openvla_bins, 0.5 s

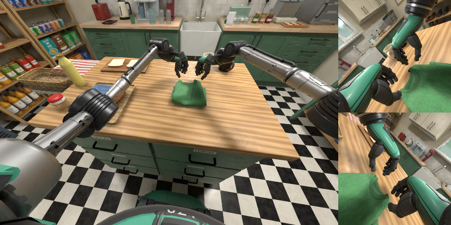R 173 -206 624, -7 54 84, -46 -77 45, 24, tips 15 27 124, 21 66 126, 4 66 125, -12 67 122, -27 69 109. L 70 -219 630, 14 55 82, -67 67 -33, 26, tips 15 -26 124, 21 -67 125, 4 -67 125, -13 -68 122, -28 -70 109. Base. Head 9 43. Camera 1307, -2 -65 -76

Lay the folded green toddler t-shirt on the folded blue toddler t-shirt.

128 151 86 130 129 129 146 128 116 128 128 140 128 128 141 128 128 139 128 128 140 128 113 147 89 130 128 128 146 128 137 128 128 119 128 128 119 129 128 118 128 128 118 128 128 128 128 128 128
